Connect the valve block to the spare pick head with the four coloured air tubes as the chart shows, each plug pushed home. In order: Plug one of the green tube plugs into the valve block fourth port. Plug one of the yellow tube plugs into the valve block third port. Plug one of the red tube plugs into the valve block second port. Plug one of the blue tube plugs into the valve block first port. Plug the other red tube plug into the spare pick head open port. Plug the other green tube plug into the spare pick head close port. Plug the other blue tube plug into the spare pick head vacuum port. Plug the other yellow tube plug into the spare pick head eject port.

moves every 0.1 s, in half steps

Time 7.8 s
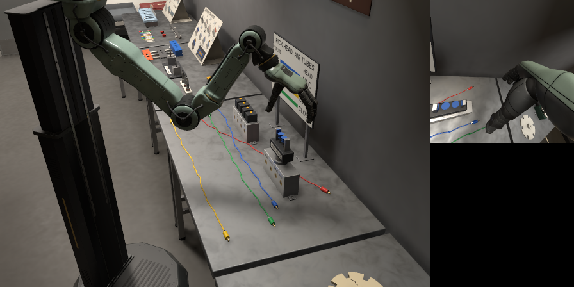C532 R553654542500600500592500461115t519487648i527625649m505626650r484626645e470662561

Rm500498500
Ri497500500m500477498r500488501
Ri495500500m501448482r500451492
Ri493500499m502437455r501430465
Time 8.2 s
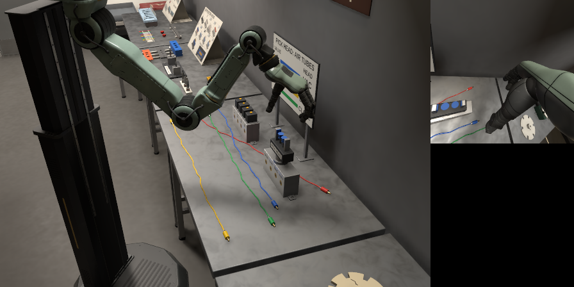C532 R554654542500600500592500461098t519487648i523624649m506584639r484590642e470662561

Rm502455450r503442438
Rm502482466r502474446
hold
Rm500499493
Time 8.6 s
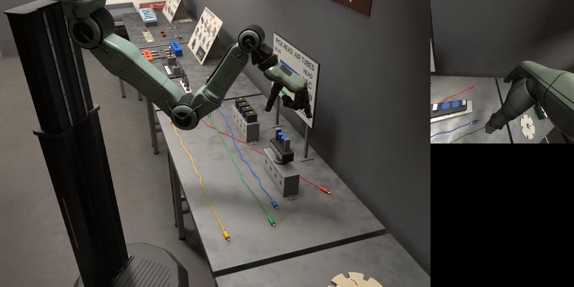C532 R553654542500600500592500461081t520487647i520621650m508553595r487548581e470662561

Ri500501500m500499494
R496502507t500503501i500497500
R490506517502498499500t500507501i500493500
R484516532504494499500t500510501i500491500
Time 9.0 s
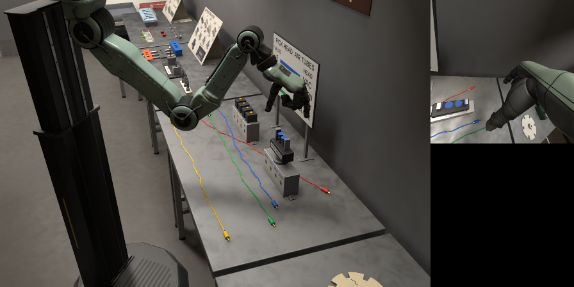C532 R552655545501600501593500462072t520492649i520615650m508552589r487548580e469663562

R479528550506490498500t500511500i500491500
R473534566506490498500t500510500i500490500
R464538579506490498500t500510500i500490498
R460540586508490498500t500510500i500490492
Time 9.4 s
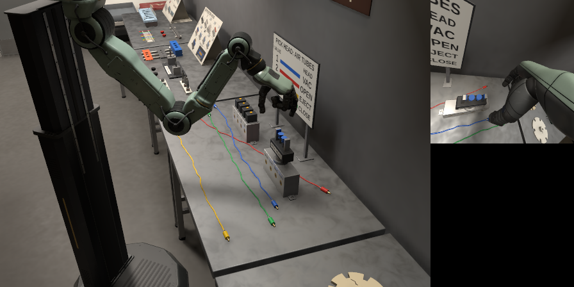C532 R545663560502600505595500470052t520506649i520601649m508552589r487548580e461671568

R460538586508490498500t500510495i501490486
R460538586506490500500t501510488i502491484
R460538586507490502500t501509484i502491489
R460538586506490500500t501507486i501491495
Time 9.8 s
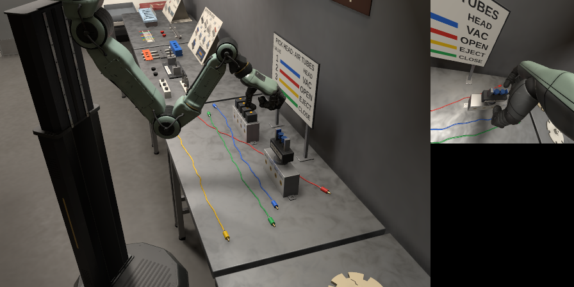C532 R536671580502599510597500477031t521519635i522588631m508552589r487548580e450679576

R460538586506490500500t501508491i501491499
R460538586508492500500t501509496i501495500
R460538586508492500500t500508499i500499500
R459538584506490500500t500502500i501495498m500500499r500500498
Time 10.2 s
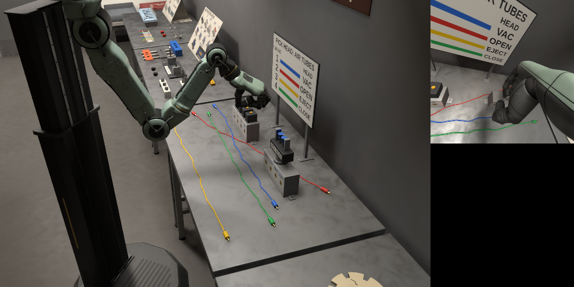C532 R527680600502599515599500483018t522529629i523582631m508552589r487548580e438685582

R459538584506490500500t500495500i500499500m500501500r500500499
R460538586506492500500t501497499m500500501
R460538586506492500500t500503500m500500501r500500501
R460538586506492500500t500505500
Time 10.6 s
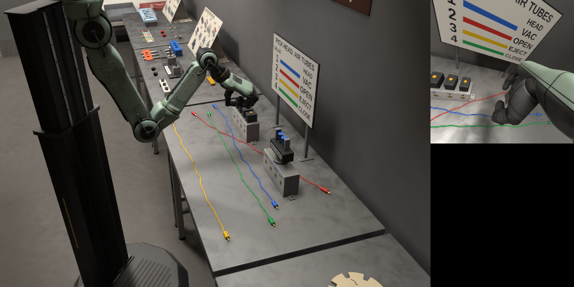C532 R518688619501598518599501490019t522529629i523580631m508552590r487548580e427689586

R460538586506492500500t500505500
R460538586508490500500t501505498i501494498m500500498r500500499
R459538584508490500500t501510496i502489495m500499496r500500496
R459538584506492500500t500499500i500501500m500500501r500501500
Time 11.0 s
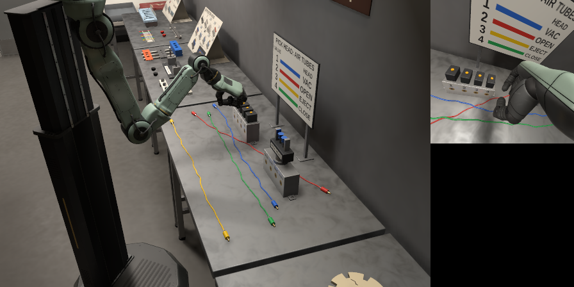C532 R509697639500597523600501497006t523537626i524573627m508552587r487548577e418691587

R460536586506492500500t499497502i499506502r500500501
R460538586506490500500m500501502r500500502
R462538586508490500500
R462538586508492500500
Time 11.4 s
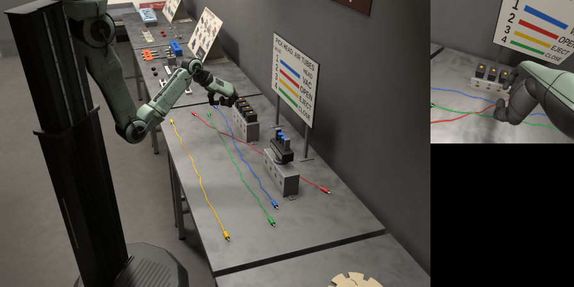C532 R500705658498596527600501503015t522532629i523580630m508552589r487548579e413692589

R462540586506492500500
R464540585506492500500
R464540587508490500500
R464540587508490500500
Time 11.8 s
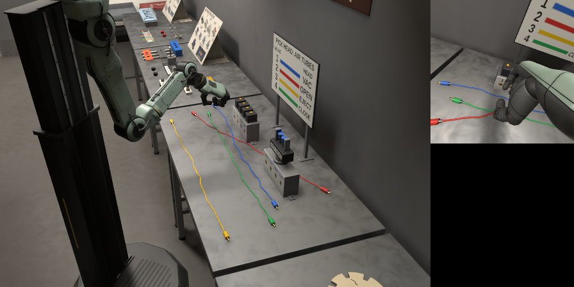C532 R491715678496595530599501510015t522532629i523580630m508552589r487548579e411691591

R466542585509490502500
R470546583509490502500
R473548582508490500500
R478550575508492500500
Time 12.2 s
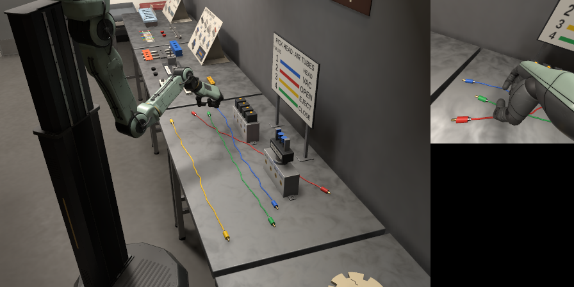C532 R484725697493593535598501518015t522532629i523580630m508552589r487548579e412690597

R484550561506494500500
R489544543
R494530524502498499500
R499516511
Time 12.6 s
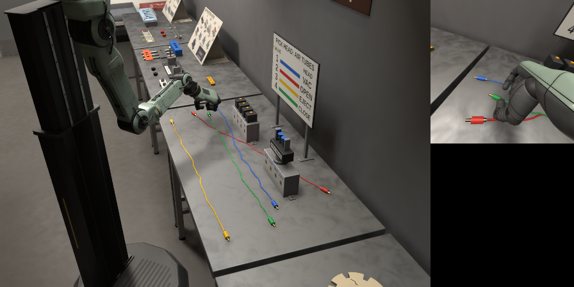C532 R482734705492593536598500521015t522532629i523580630m508552589r487548579e413689601

hold
R502500499
hold
hold
R501508502t500496500i499504500
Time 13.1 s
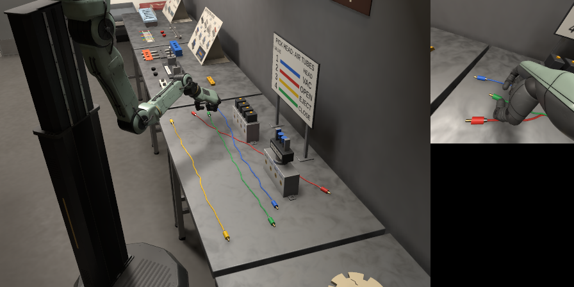C532 R482734706492593537598500521015t522532629i523581630m508552589r487548579e413689601

R502518506
R505530511500502500500
R506544515
R503542512500502500500i500501500
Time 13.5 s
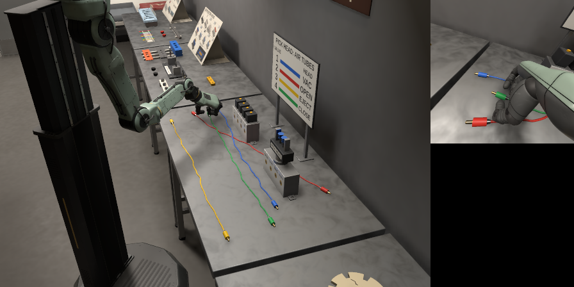C532 R483742708492593536598501520021t522528629i522584630m508552589r487548579e414688603

R501530504
R500516500
R500506500
hold
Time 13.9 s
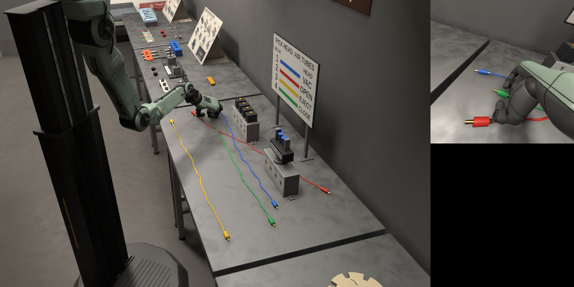C532 R483745709492593536598501519021t522528629i522585630m508552589r487548579e414688604

Rt501499500
hold
hold
Rt500500499
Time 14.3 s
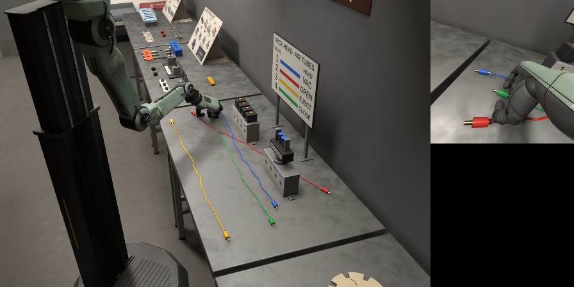C532 R483745709492593536598501519022t523527629i522585630m508552589r487548579e414688604

hold
R500502500
R500506500
R500508500
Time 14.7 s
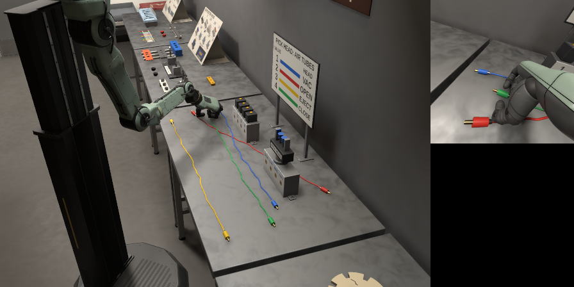C532 R483745709493593537598500519022t523527628i523585630m508552589r487548579e414688604

Rt500500501
hold
hold
hold
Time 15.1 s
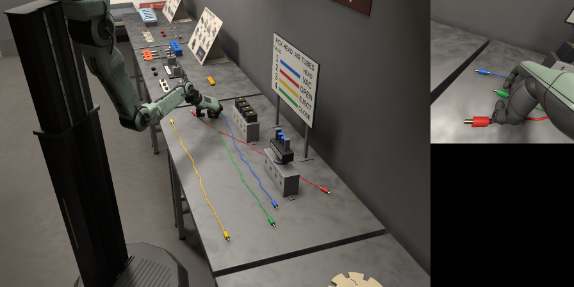C532 R483745709492593537598500519022t523528628i523585630m508552589r487548579e415688604

hold
R500502500t499503500i500497501
R500500500t499505500i500496501
Ri501495500
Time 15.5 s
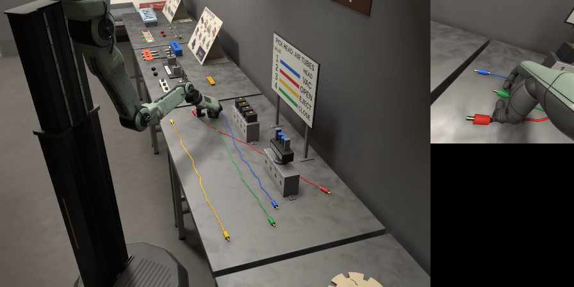C532 R483745709492593536598501519017t522530629i523582631m508552589r487548579e415688604

Ri501495500
Rt500502500i501495500
Rt500502500i500495500
R500500500t500503500i500495500
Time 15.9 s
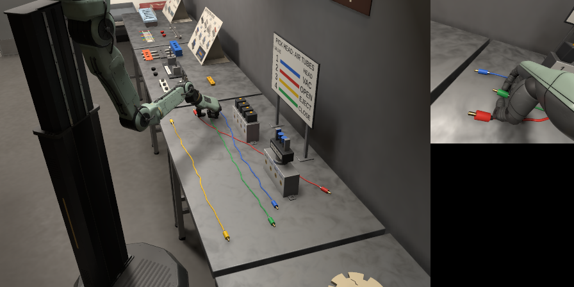C532 R483745709492593536598501519012t523533629i524575630m508552589r487548579e415688604

Rt499504500i500495500
Rt500504500i501495500
Rt500504500i501495500
Rt500504500i501495500
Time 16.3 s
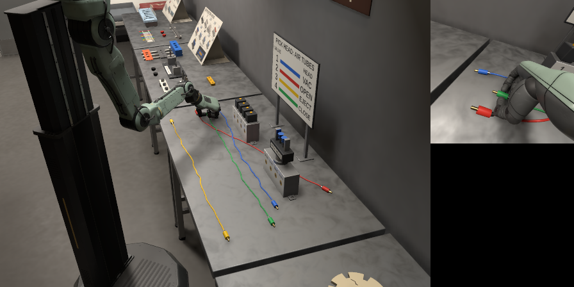C532 R483745709492593536598501519005t523537629i525570631m508552589r487548579e414688604

Ri500498500
Rt500502498i500497498
Rt500506497i501493497m500500496r500500497
Rt500509496i502490495r500500496
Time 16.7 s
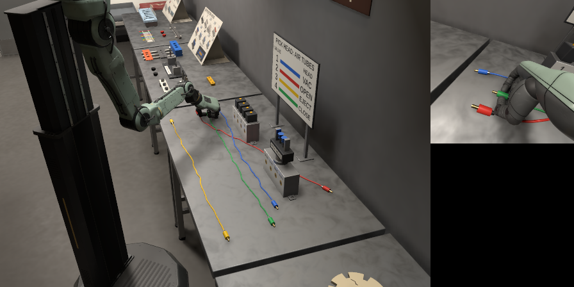C532 R483745709492593536598501519003t523538628i525568631m508553587r487548578e414688604

Rm500500496
Rt500509497m500500496r500500497
Ri501491496m500500496r500500497
Rm500500496r500500497
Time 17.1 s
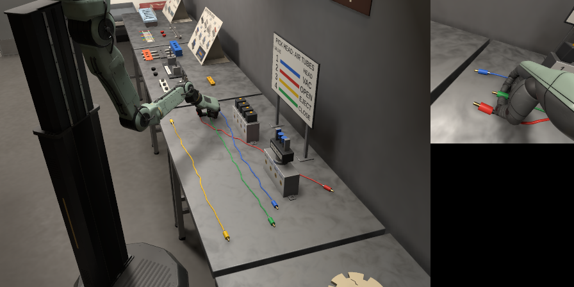C532 R483745709493593536598500519002t522539629i525567631m508553582r487548573e414688604

R500498500t501510496m500500496r500501497
R499488498m500500496r500501497
R499478498
R500472500i502490495m500501497r500501497
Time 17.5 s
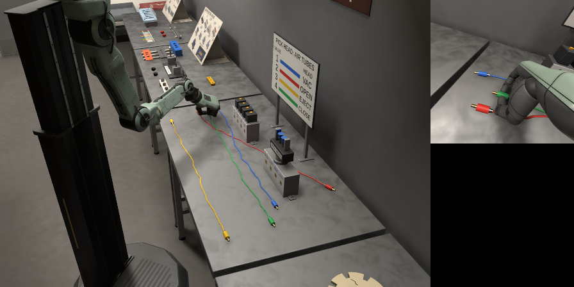C532 R483742708493593536598500519002t522539629i524567631m508553577r487549570e414688604

R500472500
R500482500
Rr499502499
hold
hold
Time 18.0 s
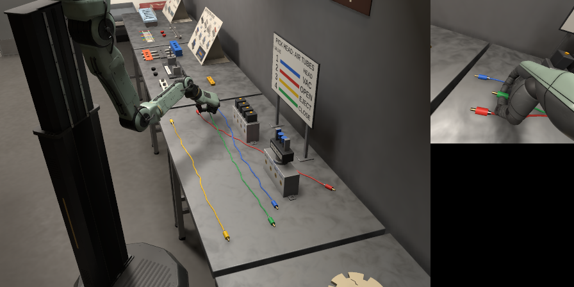C532 R483739708493593536598500519002t522539629i525567631m508554576r486552568e414688604

R501490496500504500500
R499480490499508498500
R500474479499516498500
R500474469499524498500
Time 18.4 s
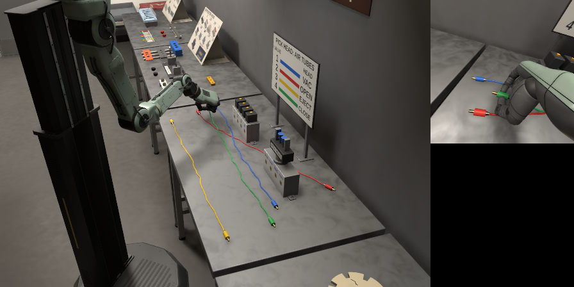C532 R483735706496593537599500512002t522539629i525567631m508554576r486552567e413689602

R501470458499530496500
R502468448497534497500
R504470441497536497500
R506470440497538497500
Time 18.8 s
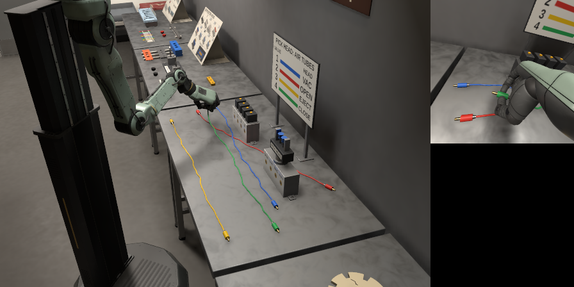C532 R484728695508593536599497487002t522539629i525567631m508554576r486552567e410690599

R505474438497538497500
R507476438496536495500
R510480439496536495500
R512484440497538497500
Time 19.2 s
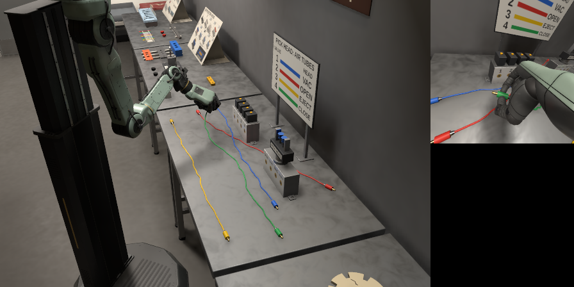C532 R486723681520593531591493460002t522539629i525567631m508554576r486552567e408691596

R517490441495538497500
R519496441495538497500
R523502442497538497500
R527508442497536497500
